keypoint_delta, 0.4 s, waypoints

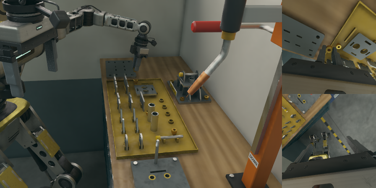R -204 258 500, 0 100 0, -27 0 -96, 110. L -3 580 1274, -17 98 -8, 40 -1 -92, 21. Base. Camera 653, 2 50 87, 100 -4 0

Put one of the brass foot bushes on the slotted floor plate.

R500500500 L489522544490500520507500482 B500500500
